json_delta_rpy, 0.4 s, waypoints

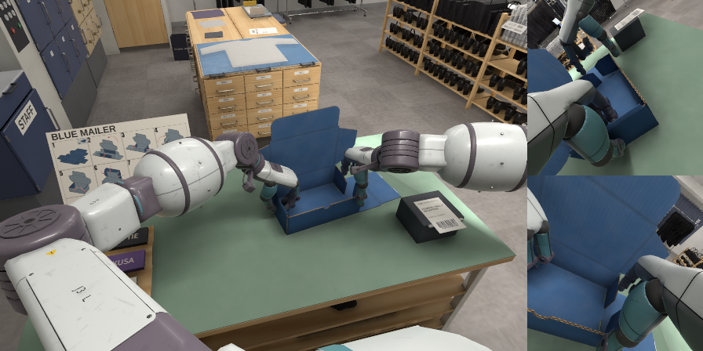R 738 -132 902, 10 0 -99, 99 -2 10, 69, tips 21 -2 154, 21 119 155, 9 55 82. L 745 85 863, 6 3 -100, -13 99 3, 20, tips 22 -39 151, 30 -79 153, 6 -79 153. Base. Camera 89 253 1535, 76 -14 -64, -21 -98 -3

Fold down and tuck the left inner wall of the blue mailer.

{"right": {"position": {"x": 0.7, "y": -0.2, "z": -5.7}, "rotation": {"roll": -0.1, "pitch": 1.2, "yaw": 0.0}, "grip": 0.63, "thumb": {"thumb_x": 0.0, "thumb_y": -3.4, "thumb_z": -1.0}, "index": {"index_x": 1.1, "index_y": 4.5, "index_z": -0.7}, "middle": {"middle_x": 0.0, "middle_y": -0.2, "middle_z": 10.5}}, "left": {"position": {"x": 2.9, "y": 0.5, "z": -7.1}, "rotation": {"roll": -1.1, "pitch": 0.0, "yaw": 0.0}, "grip": 0.05, "thumb": {"thumb_x": -0.2, "thumb_y": -11.2, "thumb_z": -2.7}, "index": {"index_x": -1.0, "index_y": 7.5, "index_z": -2.0}, "middle": {"middle_x": 0.0, "middle_y": 2.4, "middle_z": -0.3}}}
